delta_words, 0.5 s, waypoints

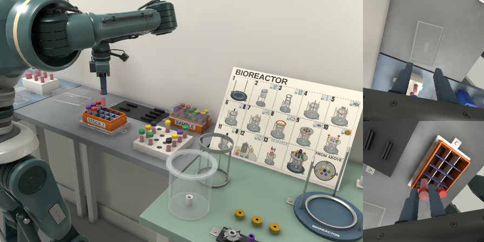R -276 446 1140, 0 100 0, 27 0 -96, 19. L -480 376 1356, 0 100 0, -35 0 -94, 40. Base. Camera 578, 2 44 90, 100 -5 0

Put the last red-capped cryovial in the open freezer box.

R right 1 down 33 near 1 tipaway 0 close 4 B500500500
